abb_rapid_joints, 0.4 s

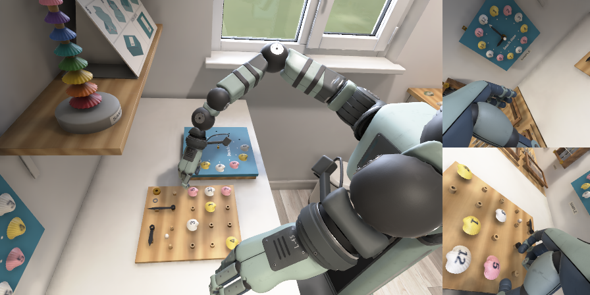R joints 115 42 45 88 24 -22 -86, 571 -198 70, -1 0 -100, 58 81 -1, 29, tips 13 11 91, 13 68 91, 5 37 63, -8 34 56. L joints 151 32 56 96 67 -18 -28, 527 195 334, 0 0 -100, -100 0 0, 81, tips 13 10 103, 18 -89 104, 3 -89 105, -11 -90 102. Torso joints 671. Base. Camera 615 303 672, -19 -72 -67, -98 19 7
T_ROB_R: MoveAbsJ [115.2,41.5,45.2,87.5,24.1,-22.5,-86.5], vmax, fine, tool0;
T_ROB_R: g_MoveTo 29.0;
T_ROB_R: Set_thumb [12.8,10.5,90.8];
T_ROB_R: Set_index [13.0,67.8,91.4];
T_ROB_R: Set_middle [5.2,36.5,62.7];
T_ROB_R: Set_ring [-8.2,34.0,55.6];
T_ROB_L: MoveAbsJ [151.3,32.4,55.9,96.5,67.4,-17.9,-28.4], vmax, fine, tool0;
T_ROB_L: g_MoveTo 80.6;
T_ROB_L: Set_thumb [12.6,10.3,103.3];
T_ROB_L: Set_index [17.7,-89.0,104.3];
T_ROB_L: Set_middle [3.4,-89.5,105.3];
T_ROB_L: Set_ring [-10.6,-90.1,102.1];
Set_torso [671.5];
Set_base [0.0,0.0,0.0];

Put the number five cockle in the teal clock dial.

T_ROB_R: MoveAbsJ [112.0,40.6,45.0,87.0,21.3,-20.4,-87.1], vmax, fine, tool0;
T_ROB_R: Set_thumb [13.1,10.0,90.3];
T_ROB_R: Set_index [13.3,68.4,91.5];
T_ROB_R: Set_middle [5.2,36.5,62.8];
T_ROB_R: Set_ring [-8.2,34.0,55.7];
T_ROB_L: MoveAbsJ [151.3,32.4,55.9,96.5,67.4,-17.8,-28.4], vmax, fine, tool0;
